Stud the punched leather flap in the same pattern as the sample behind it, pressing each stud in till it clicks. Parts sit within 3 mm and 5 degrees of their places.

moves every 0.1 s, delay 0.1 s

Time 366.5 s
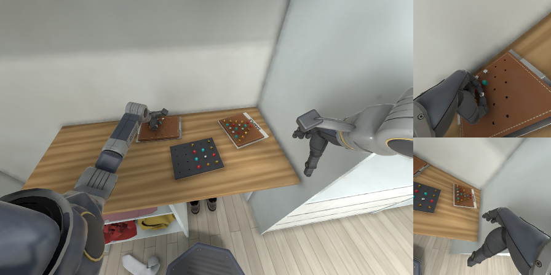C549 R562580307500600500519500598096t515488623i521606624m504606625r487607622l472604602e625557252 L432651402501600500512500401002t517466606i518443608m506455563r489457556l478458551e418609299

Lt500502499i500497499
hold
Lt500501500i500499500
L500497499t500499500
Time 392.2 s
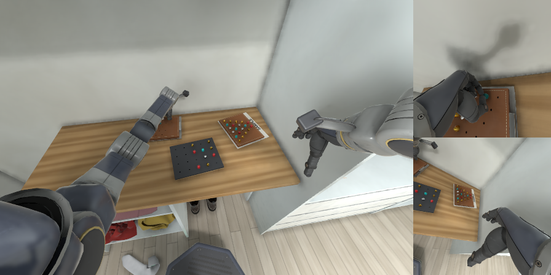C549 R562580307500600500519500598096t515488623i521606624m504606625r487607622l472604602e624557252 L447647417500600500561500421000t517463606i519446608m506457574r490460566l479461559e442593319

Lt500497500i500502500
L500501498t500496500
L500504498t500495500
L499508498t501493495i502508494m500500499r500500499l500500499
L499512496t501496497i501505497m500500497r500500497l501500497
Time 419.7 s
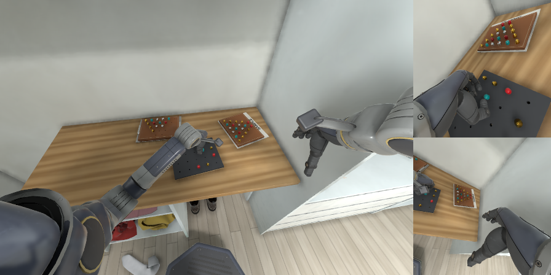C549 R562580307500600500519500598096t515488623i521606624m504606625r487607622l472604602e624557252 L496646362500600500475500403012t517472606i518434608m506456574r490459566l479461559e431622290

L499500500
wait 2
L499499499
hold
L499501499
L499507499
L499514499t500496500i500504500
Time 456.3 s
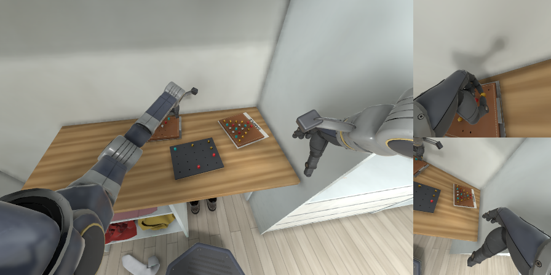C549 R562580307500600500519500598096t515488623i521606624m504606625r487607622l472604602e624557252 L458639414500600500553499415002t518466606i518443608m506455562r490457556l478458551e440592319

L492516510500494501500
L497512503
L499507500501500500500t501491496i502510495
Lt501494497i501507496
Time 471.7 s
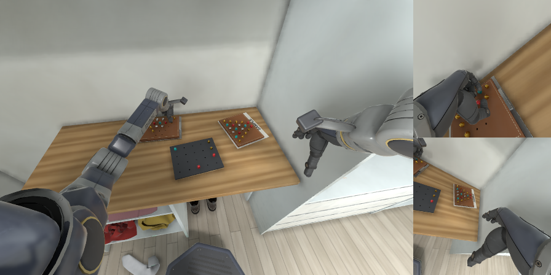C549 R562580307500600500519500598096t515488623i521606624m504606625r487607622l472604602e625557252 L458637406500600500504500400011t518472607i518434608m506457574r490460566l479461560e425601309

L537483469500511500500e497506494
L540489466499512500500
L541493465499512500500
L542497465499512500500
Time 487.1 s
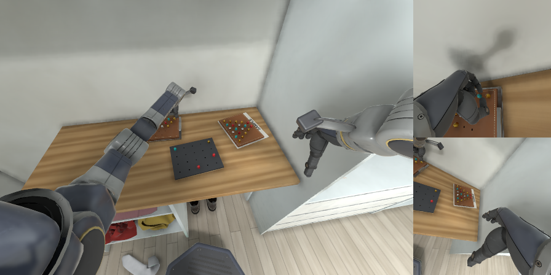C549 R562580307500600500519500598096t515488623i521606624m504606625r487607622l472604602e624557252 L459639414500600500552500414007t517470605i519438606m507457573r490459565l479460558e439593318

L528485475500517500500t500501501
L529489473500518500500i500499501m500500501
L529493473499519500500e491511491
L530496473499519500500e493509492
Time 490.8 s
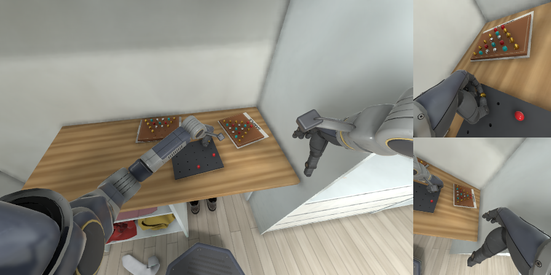C549 R562580307500600500519500598096t515488623i521606624m504606625r487607622l472604602e624557252 L503652375500600500460500408002t517467606i518443608m507457574r490460566l478461559e433615301

L499491499t501492496i501507496
L498485500500501500500t501497498i501503498m500500497r500500497l501499497
L495481501500502500500t500498499i500502499m500500497r500500497
L487478503500504500500m500500497r500500497l500500498
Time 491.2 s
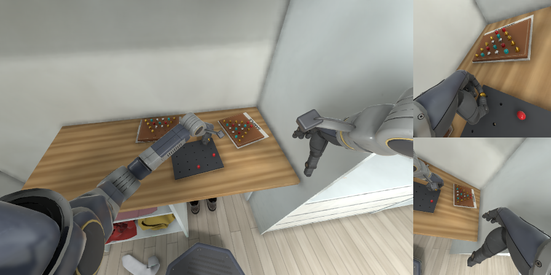C549 R562580307500600500519500598096t515488623i521606624m504606625r487607622l472604602e624557252 L502646375500600500459500409001t518466605i519442607m507457570r490460562l479460556e432613302

L479475506500506500500t500499499m500500497r500500497l500500498e485489506
L469476510500509500500t500497499i501506498m500500497r500500497l500500498e480487505
L461479513500512500500e479487502
L456484515500513500500m500500497r500499498l500499498e479488500
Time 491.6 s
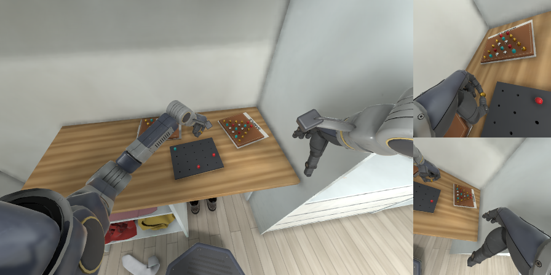C549 R562580307500600500519500598096t515488623i521606624m504606625r487607622l472604602e624557252 L489636380499600500447500415001t518466606i518443607m507457566r491460559l479460554e424608303

L454489516499514500500e481488501
L454493516499514499500t501495498m500499498r499499498l500499498e484487502
L454497516500514499500i501506497m500499498r499499499e486487502
L453502515501514500500t501493497i502507496
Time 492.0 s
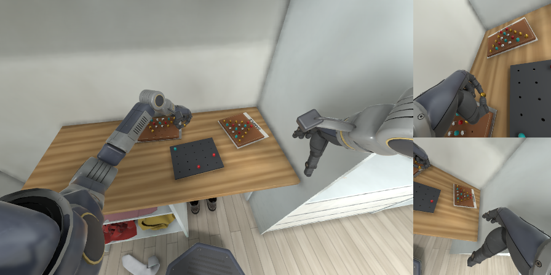C549 R562580307500600500519500598096t515488623i521606624m504606625r487607622l472604602e625557252 L469633388500600499430500428002t518466606i518443608m507456564r490459557l478459551e417603304

L454506515501514501500t501492496i502508495m500499499r500498499
L459511514500513500500t501491496i502509495
L465516512500511500500t501490495i501510494
L474519508501508501500
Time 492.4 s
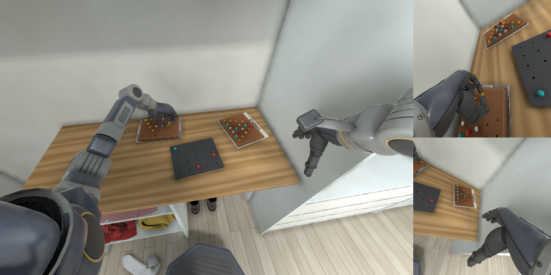C549 R562580307500600500519500598096t515488623i521606624m504606625r487607622l472604602e625557252 L451638395501600499418500443002t518466606i519443608m507455563r490457556l478459551e416597307

L482520505501506501500t501489495i501511494
L491517502t501491496i502509495
L497512500500501500500t501494498i501506497
L499506499t501496498
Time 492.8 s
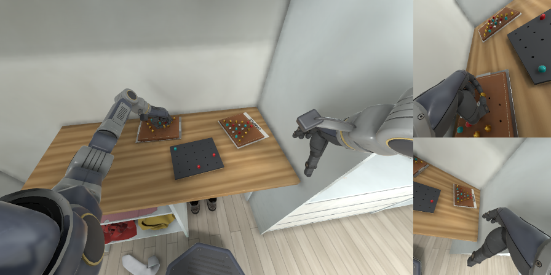C549 R562580307500600500519500598096t515488623i521606624m504606625r487607622l472604602e625557252 L446645396500600500415500448002t517466606i518443608m507455563r490457556l478459551e417596309

hold
hold
hold
hold
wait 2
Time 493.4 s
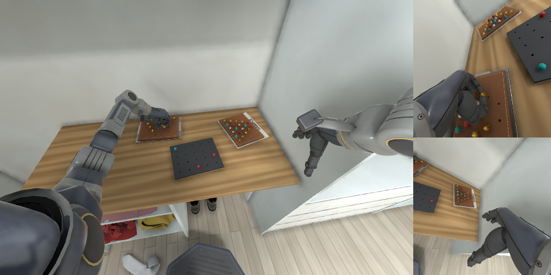C549 R562580307500600500519500598096t515488623i521606624m504606625r487607622l472604602e625557252 L446646396500600500415500448002t518466606i518443608m507455563r490457556l478459551e418596309

L501499498
hold
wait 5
L500503499
L499508499
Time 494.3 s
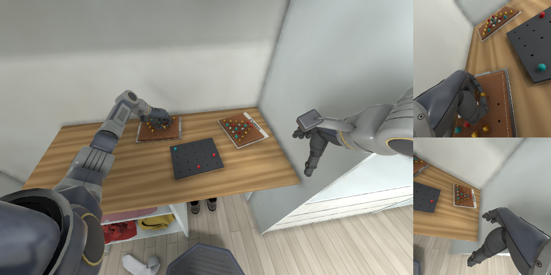C549 R562580307500600500519500598096t515488623i521606624m504606625r487607622l472604602e625557252 L446647396500600500415500448002t518466606i518443608m507455563r490457556l478459551e418597309

L500508499
L501505499
L500504499
L500504499
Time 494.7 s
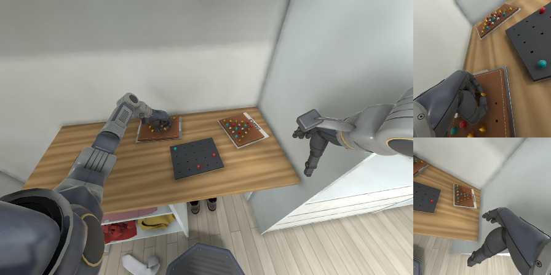C549 R562580307500600500519500598096t515488623i521606624m504606625r487607622l472604602e625557252 L446650396500600500415500448002t518466606i518443608m507455563r490457556l478459551e419597309

hold
hold
hold
Lt500498499i501503498
Lt499500500i500501500
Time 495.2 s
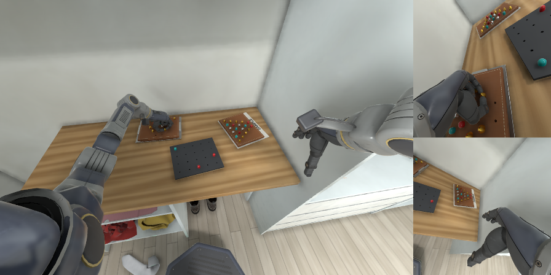C549 R562580307500600500519500598096t515488623i521606624m504606625r487607622l472604602e625557252 L446651396500600500415500448002t518466606i518443608m507455563r490457556l478459551e419598309

L500499499t500502500i500499500
Lt500503500i499497500
hold
Li500499500
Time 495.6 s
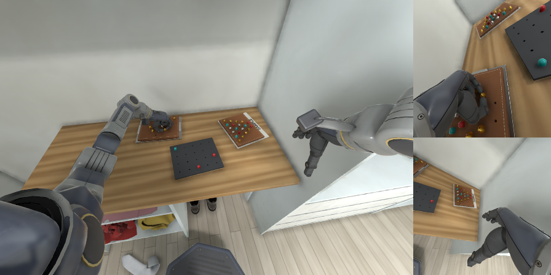C549 R562580307500600500519500598096t515488623i521606624m504606625r487607622l472604602e625557252 L446651396500600500415500448005t518468607i518442608m507455563r490457556l478459551e419598309

L500496499t500499500i500498500m500501504r500502502l500501502
L500492499t500498500m500502507r500502506l500502505
L499490498t500495500i501505500m499501511r500502510l501502508
L499491497t500495500i501505500
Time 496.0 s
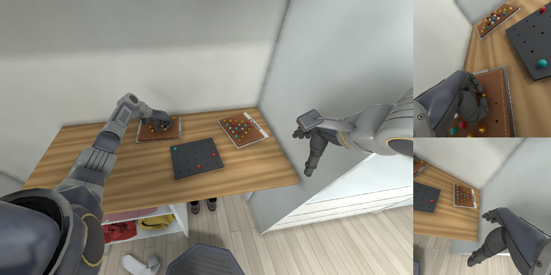C549 R562580307500600500519500598096t515488623i521606624m504606625r487607622l472604602e625557252 L446649396500600500415500448005t518468607i518439608m507457568r490460560l478460555e418597309

L500494497t500496500i501505500r500500504
Li500505500m500500501l500500501
Lt500498500i500505500
L500500499t500498500
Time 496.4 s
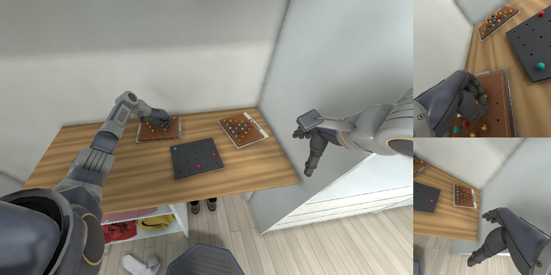C549 R562580307500600500519500598096t515488623i521606624m504606625r487607622l472604602e625557252 L446647396500600500415500448000t518463607i519446608m506457574r490460566l479461560e418597309

L500501499t500497500
L500502499t500496500
L500504499t500495500
L499508498t500497498i501504498
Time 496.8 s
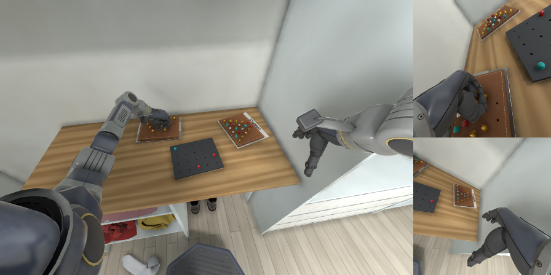C549 R562580307500600500519500598096t515488623i521606624m504606625r487607622l472604602e625557252 L446647396500600500415500448000t518460607i519448608m506457574r490460566l479461560e418597309

L499513497500500501500t500497497i501505498m500500498r500500497l500500498e500501499
L498518496
L497523496m500500498
L496527495
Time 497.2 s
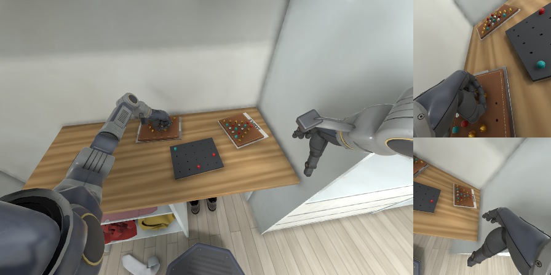C549 R562580308500600500519500598096t515488623i521606624m504606625r487607622l472604602e624557253 L446649397500600501415501448000t517462605i520450605m506457573r490460564l478461558e417597310

L496528494
hold
hold
L498516496i500503503
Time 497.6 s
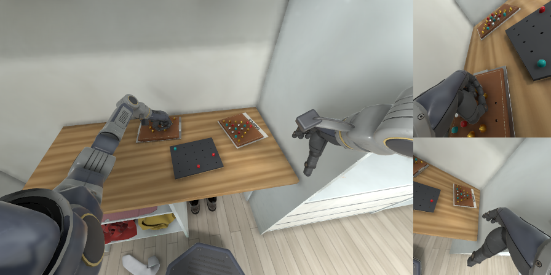C548 R562580308499600501519500598096t515488623i521606624m504606625r487607622l472604602e624557254 L445649398501600502415502448000t517462603i520449603m506457572r490460563l478461558e418598311

L499505497t500498502i499499504r500500501
L499498498t500505502i498491504m500500502r500500502l501500501
L500491498t500509501i498485503l501500502
L501483496501498500500t500509501i497485503r500500502
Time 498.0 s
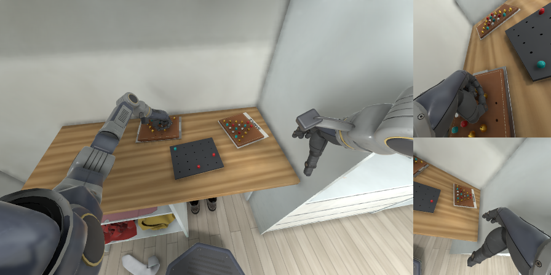C549 R562580308500600500519500598096t515488623i521606624m504606625r487607622l472604602e625557252 L446648396499600499415499448000t517464606i519445606m506457573r490460565l479461558e418597309

L503479493501496500500l500500501
L506481488500492500500i499498500m500500501
L508485484500488500500
L510489481500485500500e489514480
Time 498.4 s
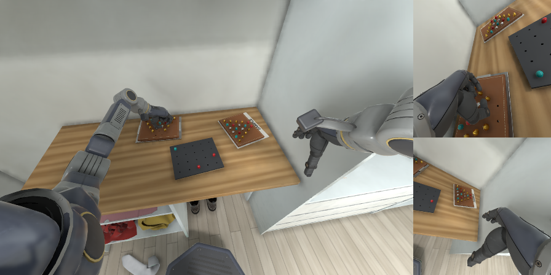C549 R562580307500600500519500598096t515488623i521606624m504606625r487607622l472604602e625557252 L448640392499600500420500440011t517472606i517434608m506457574r490460566l479461560e413601303

L512491479500483500500
L512493477500483500500
L512495477500482499500
L512498477499482499500
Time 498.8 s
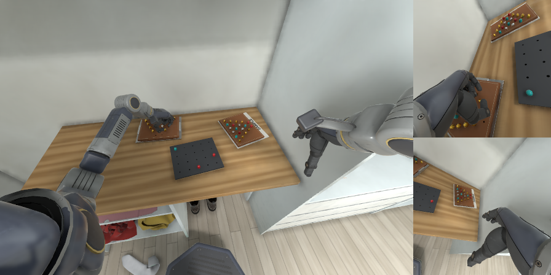C549 R562580307500600500519500598096t515488623i521606624m504606625r487607622l472604602e625557252 L452637383499600501438500422011t517472606i517434608m506457574r490460566l479461560e411609293

L512500477499482500500
L513503477500482500500
L512504478500483500500e508515485
L511507478499483500500e509513486
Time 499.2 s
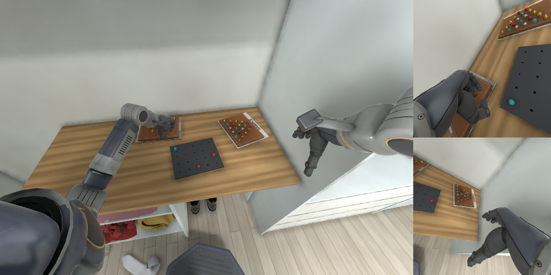C549 R562580307500600500519500598096t515488623i521606624m504606625r487607622l472604602e625557252 L457637374500600500459500409011t517472606i517434608m506457574r490460566l479461560e413615287

L510509480500484500500
L509512483500487500500
L508514487500490500500
L505514491500493500500
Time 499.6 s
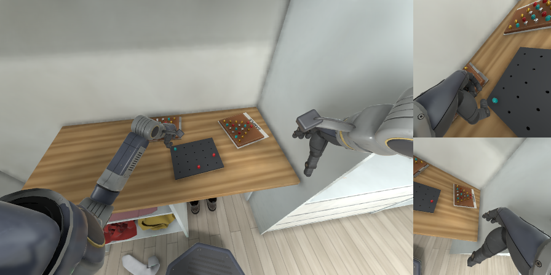C549 R562580307500600500519500598096t515488623i521606624m504606625r487607622l472604602e625557252 L462642365500600500484500401011t517472606i517434608m506457574r490460566l479461560e419623278

L502513495
hold
L500502499
hold
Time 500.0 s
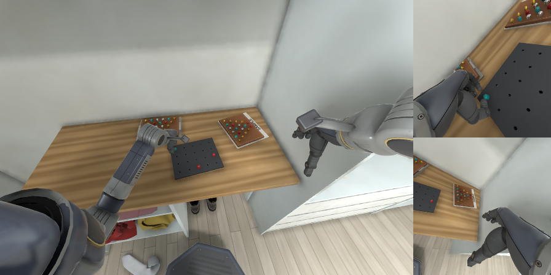C549 R562580307500600500519500598096t515488623i521606624m504606625r487607622l472604602e625557252 L463646364500600500488500401011t517472606i517434608m506457574r490460566l479461560e421624276

hold
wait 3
L498500500
hold
hold
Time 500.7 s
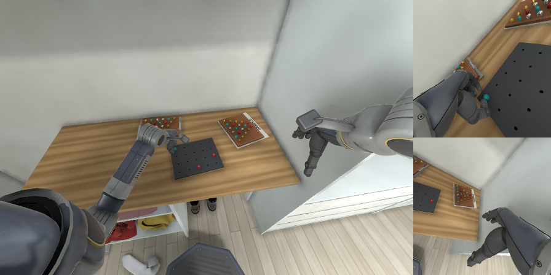C549 R562580307500600500519500598096t515488623i521606624m504606625r487607622l472604602e625557252 L463647364500600500488500401011t517472606i517434608m506457574r490460566l479461560e421624276

hold
L499507499
L499515499t500496500i500504500
L499514499t500495500i500505500
L499508499i500505500
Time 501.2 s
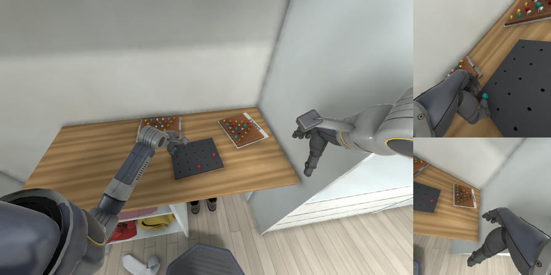C549 R562580307500600500519500598096t515488623i521606624m504606625r487607622l472604602e625557252 L462650364500600500488500401010t517471606i517435608m506457574r490460566l479461560e422625274

Li501505500
L500501499t500499500i500505500
Lt500498500i500505500
L500500499t500502500i500501500
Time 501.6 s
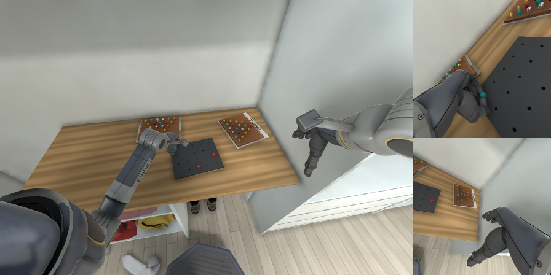C549 R562580308500600500519500598096t515488623i521606624m504606625r487607622l472604602e625557252 L462652364500600500488500401003t517467607i518441608m506457574r490460566l479461560e422626273

L500497499t501498498i501503498m500500499r500500499l500500499
L500492499t501493496i501507496m500500497r500500497l500500497
L498486501500499500500t501491496l501500497e493494510
L496482503t500496498i500503498m500500497r500500497e490491514
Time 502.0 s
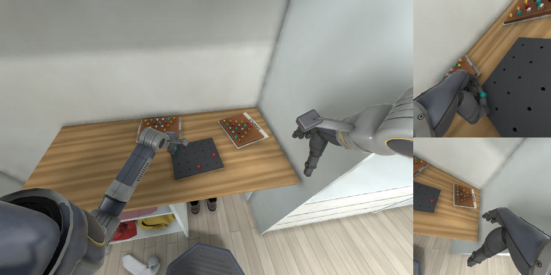C549 R562580307500600500519500598096t515488623i521606624m504606625r487607622l472604602e625557252 L462650364500600500488500401001t518466605i519443607m506457573r490460565l479461558e422626274

L491479509500498500500t500498499i500502499m500500497r500500497l501499497
L485478516500496500500m500500497r500500497
L479481524500494500500t500496499i501505499m500500497r500500497l500500498
L474485530500493500500m500500497r500500497l500500498
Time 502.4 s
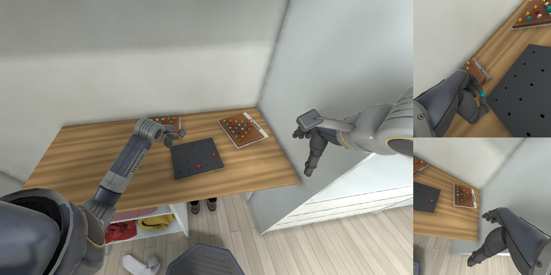C549 R562580307500600500519500598096t515488623i521606624m504606625r487607622l472604602e625557252 L457641370500600500493500400001t518466606i518442607m506457569r491460561l479460554e417619284

L471490534500493500500
L470495535500492500500i501505497m500500497r500499498l500499498
L472502532501492500500t501495498
L475508528501494500500t501494497i501506496m500499498r499499499l500499499e497488513
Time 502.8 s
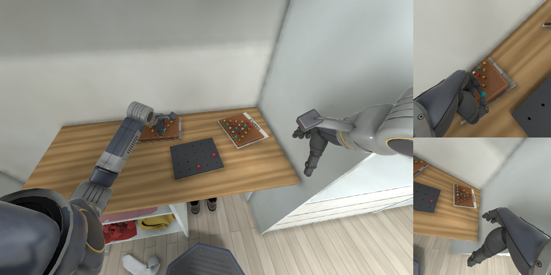C549 R562580307500600500519500598096t515488623i521606624m504606625r487607622l472604602e625557252 L446637384500600499503499400001t517466606i519443608m506457566r491460558l479460552e415613291

L481514520501495500500t501493496i501507496r499499499l500499499
L487516513t501491496i501508496m500499499
L493515506500498500500t501493497i501507496m500499499r500499499l500499499
L497511502t501496499i501505498m500499499r500499499
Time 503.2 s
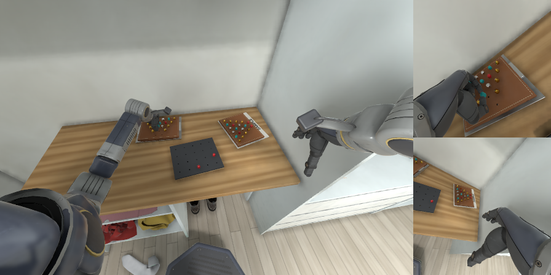C549 R562580307500600500519500598096t515488623i521606624m504606625r487607622l472604602e625557252 L438643394500600499511499401001t517466606i518443608m506456564r490459557l478459551e415610295

L500505500r500498499
L500501499
Lt500495498
hold
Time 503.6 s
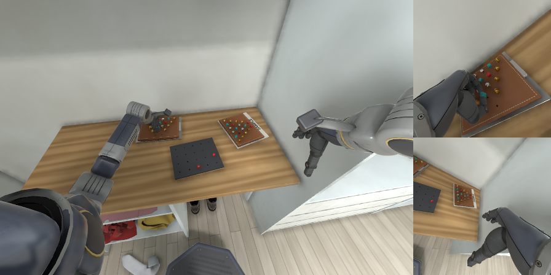C549 R562580307500600500519500598096t515488623i521606624m504606625r487607622l472604602e625557252 L437646395500600499512499401002t518466606i519443608m506455563r490457556l478458551e416610295

hold
hold
hold
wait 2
L499503499501503500500
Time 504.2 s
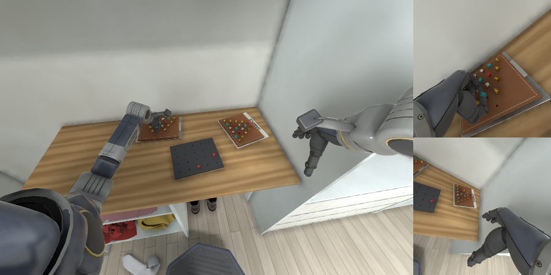C549 R562580307500600500519500598096t515488623i521606624m504606625r487607622l472604602e625557252 L437646395500600499512499401002t517466606i519443608m506455563r490457556l478458551e416610295

L498507499501506500500
L498508499500505500500
L500506499
L500505499
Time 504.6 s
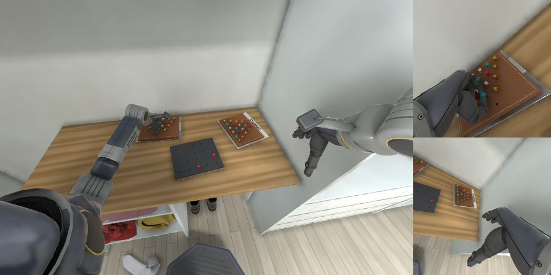C549 R562580307500600500519500598096t515488623i521606624m504606625r487607622l472604602e625557252 L437649395500600500506500400002t517466606i519443608m506455563r490457556l478458551e415611294

L500504499
hold
L500500499
hold
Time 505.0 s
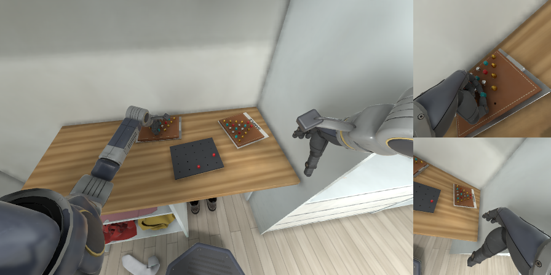C549 R562580307500600500519500598096t515488623i521606624m504606625r487607622l472604602e625557252 L437651395500600500506500400002t517466606i519443608m506455563r490457556l478458551e416612294

hold
Lt501497499i501504498
Lt500499499i500501499
Lt500501500i500499500
Lt500502500i500498500
Lt500503500i500498500
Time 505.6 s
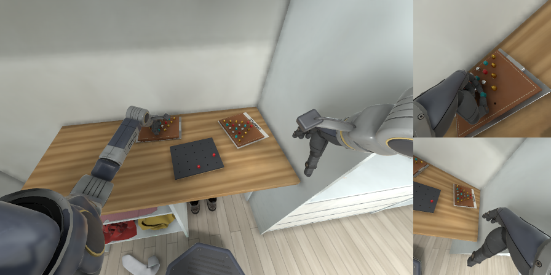C549 R562580307500600500519500598096t515488623i521606624m504606625r487607622l472604602e625557252 L437651395500600500506500400003t517467606i519442608m506455563r490457556l478458550e416612294

hold
L500498499t500501500i500498500m500500501r500501501l500500501
L500494499t500499500m500501505r500502504l500502504
L500491499t500496500i500505500m500502511r500503510l501503509
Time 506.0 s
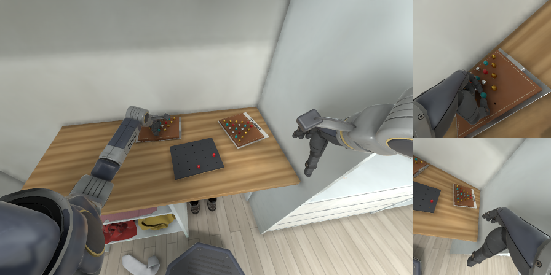C549 R562580307500600500519500598096t515488623i521606624m504606625r487607622l472604602e625557252 L437651395500600500506500400007t517469606i519440608m506455563r490457556l478458551e416612294

L501490498t500495500i500505500m500501510
L502492497501500500500t500495500i500505500
Li501505500
Lt500498500i501505500
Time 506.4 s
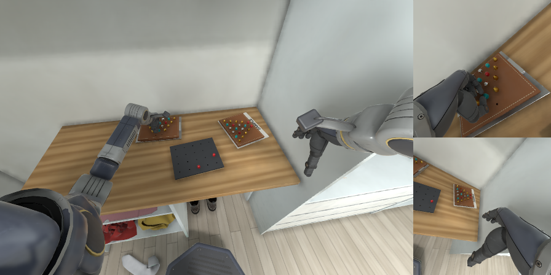C549 R562580307500600500519500598096t515488623i521606624m504606625r487607622l472604602e625557252 L437647394500600501506501400000t517464607i519445608m506456574r490460566l479461560e415611294

L500500499t500498500
L500501499t500497500i500502499
L500502499t500496500
L500503499t500495500
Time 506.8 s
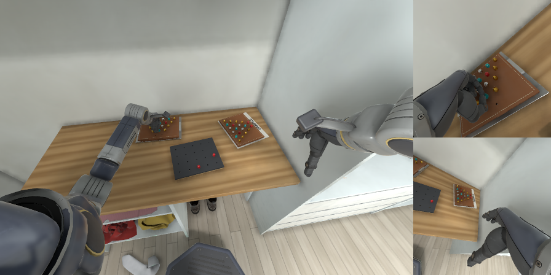C549 R562580307500600500519500598096t515488623i521606624m504606625r487607622l472604602e625557252 L437647394500600501506501400000t517461607i519449608m506456574r490460566l479461560e415612294

L500506499t500499499i500502499
L499510498t501493495i501508495m500500498r500499498l500500498
L499516497t503481486i504518486m500500497r500500497
L499520496t506472477i505525477m500500497r500500497l501500497
